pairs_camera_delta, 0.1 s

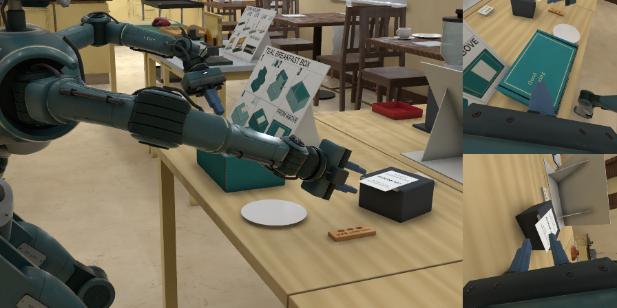R 261 54 1305, 74 24 63, 41 -91 -13, 34. L -33 -117 1647, 45 83 -34, -82 23 -52, 0. Base. Camera 543, 0 -95 -31

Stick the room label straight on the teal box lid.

R: position x=+12 y=+8 z=-3 rotation rx=-3.5 ry=-2.3 rz=-3.6 | L: position x=+3 y=-11 z=+22 rotation rx=-6.3 ry=-2.3 rz=-2.0 | base forward=+0 left=+0 turn_left=+0.0
